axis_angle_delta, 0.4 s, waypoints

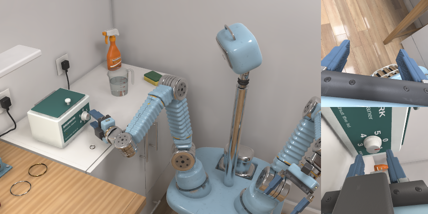R 281 -510 68, -39 -92 0, 0 0 100, 46. L 352 254 30, 61 -42 -68, -48 -87 11, 94. Camera 1245 274 921, -75 -37 -55, -45 89 0

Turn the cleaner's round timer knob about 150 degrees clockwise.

right position: 0.1 -2.0 -0.2; gripper: 3.9
left position: 0.0 0.0 0.0; rotation: 0.37 -0.84 -0.39 0.1
